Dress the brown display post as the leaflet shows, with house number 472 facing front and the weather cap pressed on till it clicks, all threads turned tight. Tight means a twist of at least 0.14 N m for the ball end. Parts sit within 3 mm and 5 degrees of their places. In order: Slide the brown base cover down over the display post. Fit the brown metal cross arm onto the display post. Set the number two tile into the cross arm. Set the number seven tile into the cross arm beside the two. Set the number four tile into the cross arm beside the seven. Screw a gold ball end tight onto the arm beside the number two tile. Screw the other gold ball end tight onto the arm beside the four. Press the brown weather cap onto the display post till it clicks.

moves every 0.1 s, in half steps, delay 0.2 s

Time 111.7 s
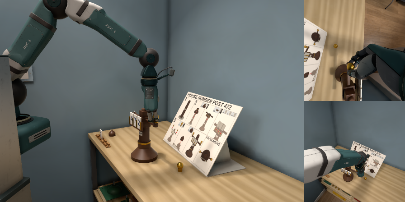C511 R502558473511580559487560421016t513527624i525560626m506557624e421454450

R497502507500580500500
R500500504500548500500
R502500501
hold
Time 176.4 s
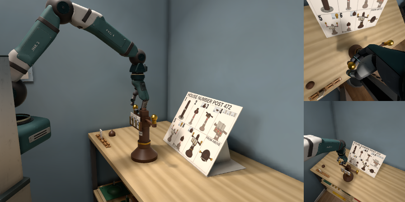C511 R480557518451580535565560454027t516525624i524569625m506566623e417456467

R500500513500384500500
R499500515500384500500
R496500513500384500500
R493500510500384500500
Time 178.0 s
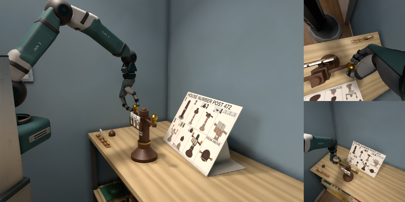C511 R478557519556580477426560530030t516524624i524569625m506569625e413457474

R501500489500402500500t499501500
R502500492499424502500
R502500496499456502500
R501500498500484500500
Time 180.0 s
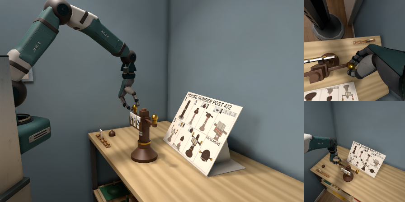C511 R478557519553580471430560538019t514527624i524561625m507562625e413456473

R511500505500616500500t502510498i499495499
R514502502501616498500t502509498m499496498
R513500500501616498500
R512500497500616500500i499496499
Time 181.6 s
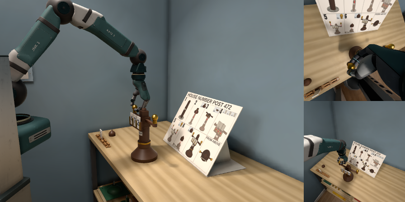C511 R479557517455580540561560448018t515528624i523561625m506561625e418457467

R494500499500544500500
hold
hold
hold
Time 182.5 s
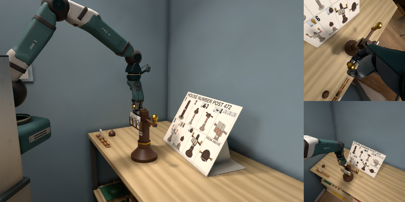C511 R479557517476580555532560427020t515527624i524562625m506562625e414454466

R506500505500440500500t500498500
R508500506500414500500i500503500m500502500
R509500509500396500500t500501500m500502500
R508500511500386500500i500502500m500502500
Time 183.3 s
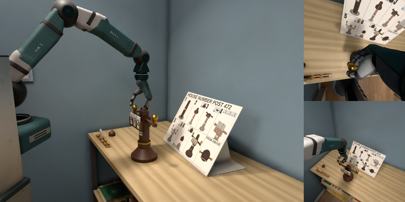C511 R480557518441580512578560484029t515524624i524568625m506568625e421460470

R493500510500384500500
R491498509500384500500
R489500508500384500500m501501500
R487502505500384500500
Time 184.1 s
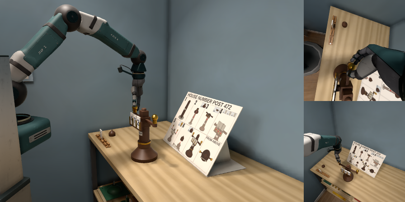C511 R479557519501580440499560580030t515524624i524569625m507569625e420462476

R488500492500384500500
R492500489499384502500
R494500488499384502500
R497500488500384500500
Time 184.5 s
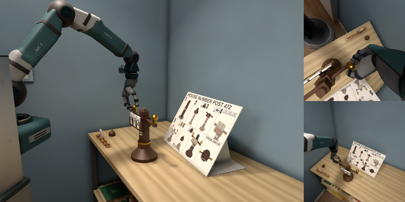C511 R478557519542580456445560558030t515524624i524569625m507569625e415458475

R500500487500388500500
R501498489500404500500
R502500492499424502500
R502500496499456502500
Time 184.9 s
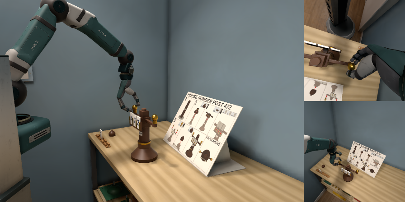C511 R478557518560580507421560490030t515524624i524569625m507569625e411454470

R501500498500484500500
hold
hold
R500500500500502500500t500505500i500495500m500496500
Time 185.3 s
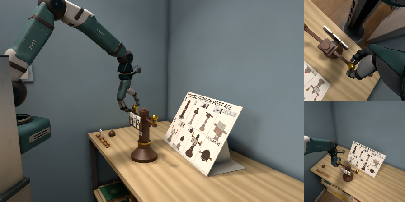C511 R478557518553580528429560462030t515524624i524569625m507569625e410453468

hold
R500500500500504500500t500505500i500495500m500496500
R500500500500506500500t500499500i500495500m500496500
R499500502500510500500i500497500m500496501
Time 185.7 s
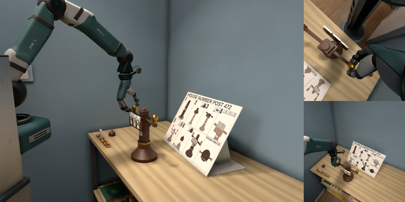C511 R478557518553580528429560463026t515526624i524566625m507567625e410453468

R498500504500518500500i500501500m500496501
R499500506500538500500m500495500
R498500508500560500500t501505499i499497499m500499499
R499500511500586500500t501510498i499494499m499498498
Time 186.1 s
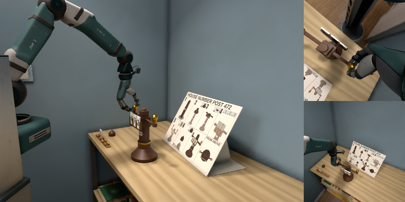C511 R478557518555580525427560467022t514525625i524562626m507563626e410453469

R501500512500606500500
R506500512500614500500t502509498m500496498
R508502511500616500500t503507499i499495499m500498500
R509502509500616500500t504508498i499494498m500498499
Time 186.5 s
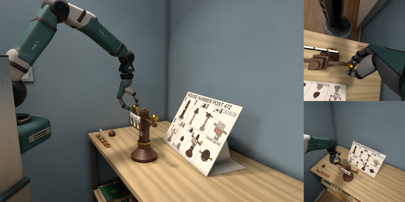C511 R478557519559580489421560514019t513527624i524562626m506561625e412455472

R510500507500616500500t504509498m500497499
R511500505501616498500t504511498i499493498
R514500502501616498500t504512498m500496499
R513500500500614500500t504511498m500497499
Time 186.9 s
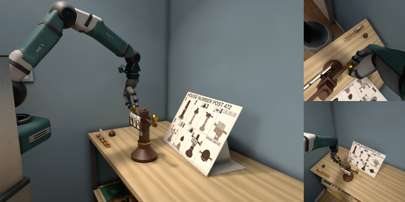C511 R478557519531580448458560568018t513528624i524562625m506561624e417460476

R512500497500616500500t504512497
R511500496501616498500t504510498
R510500494501616498500t504509498m500498499
R508500493500614500500t505511498m500497499
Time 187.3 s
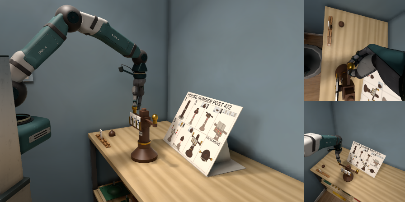C511 R479557519488579440514561578018t513528624i525561626m506560625e421463476

R507500490500614500500t505512497
R503500490500616500500t505513496i498492497
R499500488500616500500
R496500489500616500500
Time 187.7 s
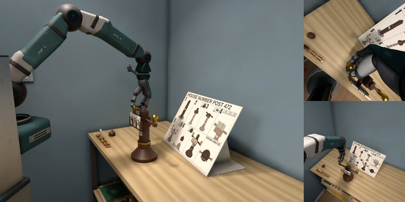C511 R480557518445579474572561534018t513528625i525561626m506560625e423462473

R494500490500614500500
R493500492500616500500
R490500493500614500500
R489500495500598500500
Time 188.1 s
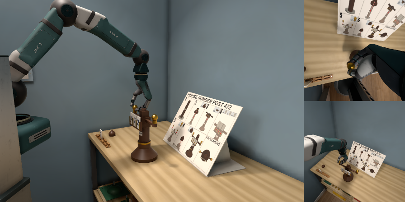C511 R480557517444580523574560469018t513528624i524562625m506561625e419458468

R490502497500574500500
R494502499500542500500
hold
R499500502499502502500t505510498
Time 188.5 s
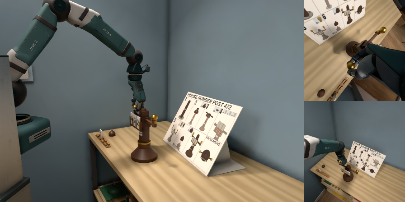C511 R479557517473580554536560429017t514528624i524562625m506560625e415454466

Rt505509498i498493498m500498499
Rt504508498
Rt503507498i499494498m500499499
R499500502500498500500t501502500i500498500m500499500
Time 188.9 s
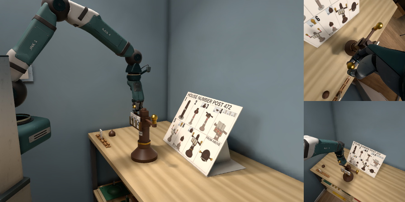C511 R479557517476580555531560426018t515528624i524562625m506560625e414454466

R499500502500496500500t500499500i500501500m500501500
R499500502500492500500t500497500i500503500m500503500
R501502503500482500500t500495500i500505500m500505500
R504500502500462500500t500496500
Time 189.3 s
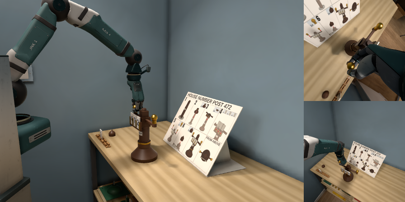C511 R479557517476580555532560427020t514527624i525563626m506561625e414454466

R507500503500440500500t500499500i500502500
R508500506500414500500i500502499m500503500
R508500511500396500500m500503500
R507500512500386500500t501501500i499501500
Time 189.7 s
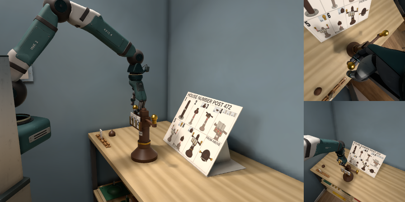C511 R479557517462580547550560438028t514523624i525568626m506566625e416455466

R505500513500384500500
R501500512500384500500m500501500
R498500513500384500500
R494500513500384500500
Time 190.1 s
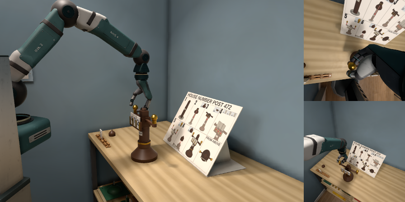C511 R480557518440580505579561492029t515524624i524569625m507569625e421460470

R492500512500384500500
R491500509500384500500
R489500508500384500500
R487500505500384500500
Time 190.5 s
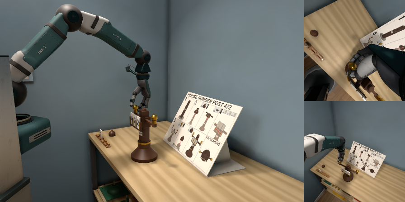C511 R479557519456580459558561554030t515524624i524569625m507569625e422463474

R486500502500384500500
R487500498500384500500
R488500497500384500500
R487500494500386500500
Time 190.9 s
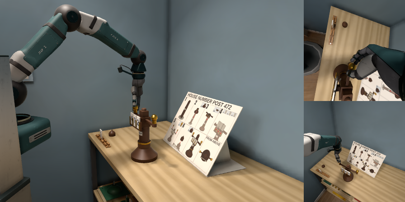C511 R479557519501580440498560580030t515524624i524569625m507569625e420462476

R488498492500384500500
R490498489499384502500
R494500488499384502500
R497500488500384500500
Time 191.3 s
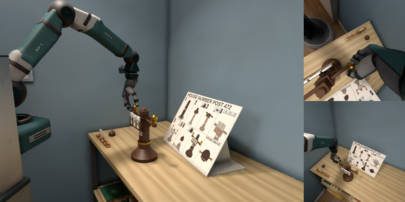C511 R478557519546580461440560552030t515524624i524569625m507569625e415458475

R500500487500388500500
R501500489500402500500
R502500492499424502500t499501500
R502500496499458502500
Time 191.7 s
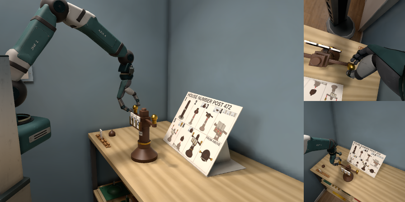C511 R478557518560580508421560490030t516524624i524569625m507569625e411454470

R501500498500484500500
hold
hold
hold
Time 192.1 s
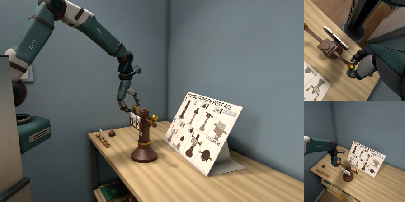C511 R478557518553580528429560463030t515524624i524569625m507569625e410453469

R500500500500502500500t500500501i500495500m500496500
R500498500t500499500
R499498502500504500500i500495500m500496500
R499498502500506500500i500495500m500496501
R499500502500512500500i500495500m500496500
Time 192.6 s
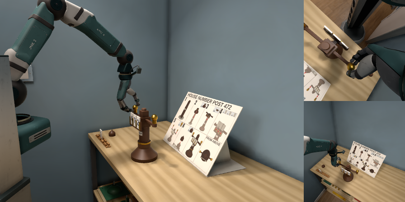C511 R478557518553580528429560463027t515524625i524565625m507566625e410453468

R499500502500518500500i500494500m500495500
R498500504500538500500i500500499m500495500
R498500508500560500500i500501499m500495500
R499500511500586500500t500501500i500498500m500499500
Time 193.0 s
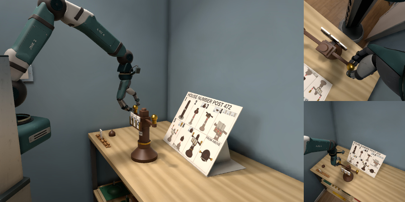C511 R478557518555580523426560469022t515523624i524561626m507561625e410453469

R503502512500604500500t501506499i499495499m500498498
R505500513500614500500t501511498i499493498m499496497
R507500512500616500500t501514497i499493498m499493497
R511500510500616500500t502513497
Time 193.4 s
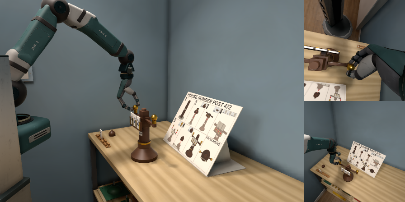C511 R478557519559580489421560514020t515524624i524559626m507560626e412455472

R513500506500616500500i499493498
R513502504500616500500m500492497
R513502500500616500500
R513502495501616498500
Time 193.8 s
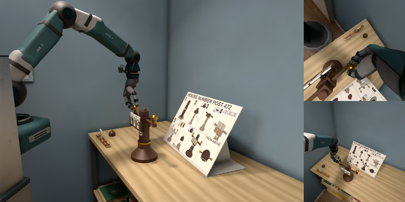C511 R478557520531580448458560568018t514526624i524558625m506560625e417460476

R514502494501616498500
R515500492500616500500
R511502490500616500500
R509502486500616500500
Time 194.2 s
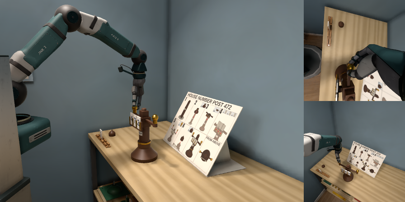C511 R479557520483580442523560576018t514526624i524558625m506560625e421463476

R507500486500616500500
R504500487500616500500
R502500487500614500500
R497500488500616500500
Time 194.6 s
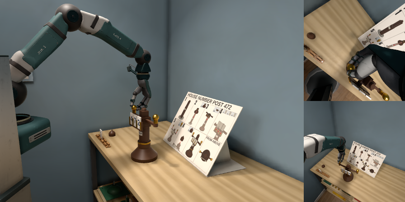C511 R480557518445579474572561534018t514525624i524558625m506559625e423462473

R494500488500616500500
R491500491500616500500t504512498m500494498
R487500494500612500500t504512497m500493497
R487502496500596500500
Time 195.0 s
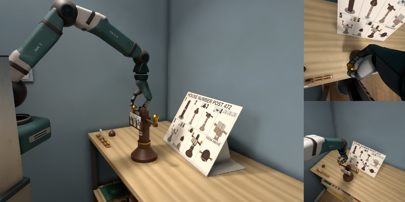C511 R480557517444580523573560469018t513526624i524558625m506560625e420458468

R489502499500574500500
R492502503500544500500
hold
hold
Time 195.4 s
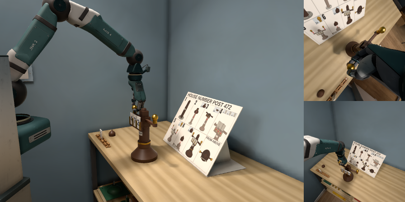C511 R479557516473580554536560429018t515526624i525559625m507560625e415454466

hold
R499500502500500500500
hold
hold
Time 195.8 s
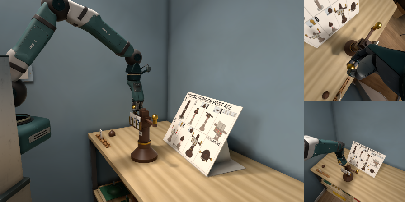C511 R479557516477580556531560426018t515526624i525559625m507560625e414454465

hold
R500500500500500500500
hold
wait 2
R498500504500496500500t501508498i498495498m500495498
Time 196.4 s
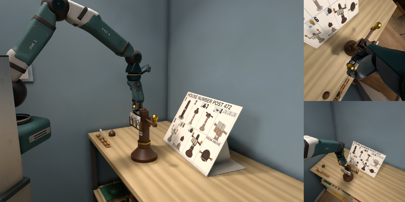C511 R479557516477580556530560426018t515526624i525558625m507560625e414454465

R497500507500494500500t500502500i500498500m500499500
R498502508500490500500t500499500i500501500m500501500
R499502506500482500500t500496500i500503500m500503500
R503502508500460500500t500494500i500506500m500506500
R505500507500438500500t500496500i500510499m500509500
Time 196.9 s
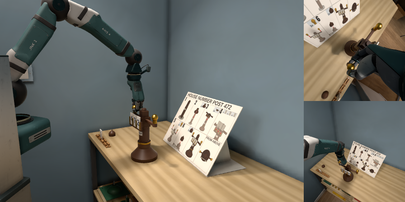C511 R479557516476580555532560427019t515526624i525560626m507561625e414454465

R509500509500414500500t500501500i499509499m500509500
R508500511500396500500t500503501i499504500m500504500
R506500512500386500500t500503500m499500500
R505500513500384500500t500502500i500498500m500498500
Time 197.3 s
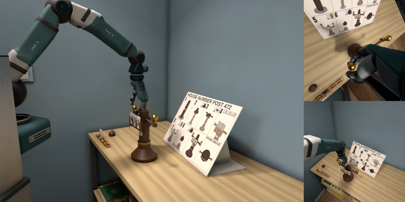C511 R479557518455580540560560447033t515521624i524570625m507570625e417456467

R501500512500384500500
R498500513500384500500
R496500513500384500500
R492500512500384500500
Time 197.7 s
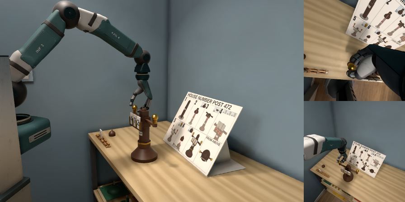C511 R480557518440580493579561509030t515524624i524569625m507570625e422461471

R491500509500384500500
R488500507500384500500
R487500505500384500500
R486500502500384500500
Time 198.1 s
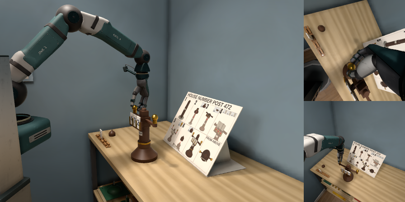C511 R479557519460580455552560560030t515524624i524569625m507569625e422463475

R487500498500384500500
R488500497500384500500
R487500494500384500500
R488498492500384500500
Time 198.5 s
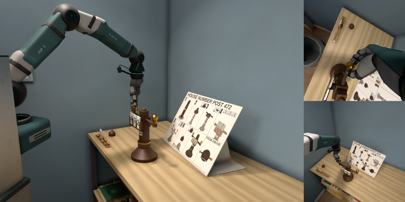C511 R479557519514580441482560578030t515524624i524569625m507569625e419461476

R492498489499384502500
R494500488499384502500
R497500488500384500500
R500500487500388500500
